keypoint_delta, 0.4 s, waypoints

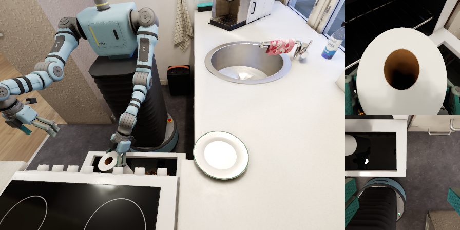R -622 503 417, 0 100 0, -100 0 9, 120. L -367 685 344, -46 72 -52, -75 -1 66, 81. Camera 1419, -9 73 67, 99 12 0

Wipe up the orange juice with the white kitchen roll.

R501501500499499500499499500 L551501505504500500493499505
